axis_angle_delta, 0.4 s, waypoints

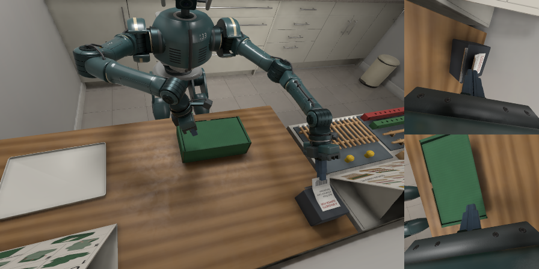R 518 -68 153, 3 36 -93, 100 -5 1, 0. L 777 338 120, 71 0 -70, 70 -1 71, 0. Base. Camera 957 -220 712, -59 25 -77, 27 96 10

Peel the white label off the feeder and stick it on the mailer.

right position: 0.0 0.0 0.0; gripper: 0.0
left position: 0.3 -0.1 2.4; rotation: 0.24 0.97 0.09 0.1; gripper: 0.0
